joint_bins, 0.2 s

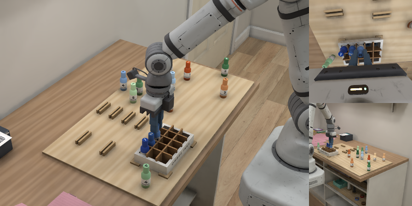R joints -32 15 119 0 46 29, 428 229 98, 0 0 -100, 5 -100 0, 16. Torso joints 405. Camera -103 1093 894, 43 -69 -58, -84 -55 3

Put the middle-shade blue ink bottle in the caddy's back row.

128 131 130 128 123 128 0 128
